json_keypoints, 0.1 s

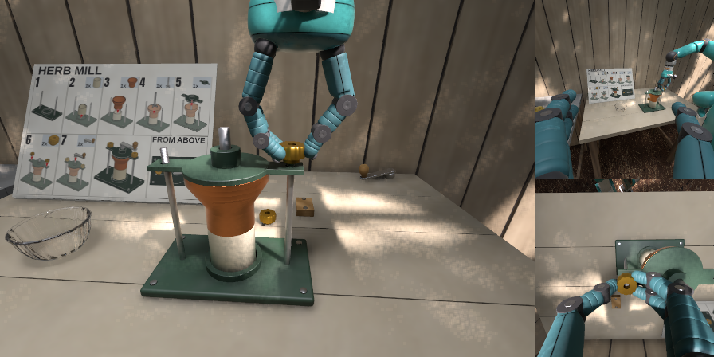R 396 -173 171, 0 0 -100, 46 89 0, 17, tips 0 -17 145, 12 17 146, -12 17 146. L 248 440 375, 68 -72 -11, -73 -69 0, 126, tips 0 75 145, 12 -74 147, -12 -74 147. Base. Head -26 23. Camera 191 -41 234, 83 -41 -39, -44 -90 0
{"right": {"points": [396.1, -173.3, 291.3, 387.4, -189.2, 171.3, 404.3, -156.8, 171.3], "thumb": [0.0, -16.5, 144.9], "index": [11.5, 17.3, 145.9], "middle": [-11.5, 16.9, 145.5]}, "left": {"points": [166.1, 526.4, 388.0, 194.8, 389.5, 375.0, 301.1, 489.7, 375.5], "thumb": [0.0, 75.1, 145.4], "index": [11.5, -74.1, 146.5], "middle": [-11.5, -74.1, 146.5]}, "base": [0.0, 0.0, 0.000], "head": [-0.457, 0.398]}

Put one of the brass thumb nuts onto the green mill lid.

{"right": {"points": [393.2, -172.4, 288.3, 382.6, -178.3, 168.4, 400.8, -165.9, 168.2], "thumb": [0.0, 6.6, 133.9], "index": [11.5, -2.9, 138.0], "middle": [-11.5, -1.3, 138.1]}, "left": {"points": [165.4, 526.4, 388.3, 194.2, 389.5, 375.4, 300.5, 489.8, 376.0]}, "base": [0.1, 0.0, 0.000], "head": [-0.455, 0.398]}
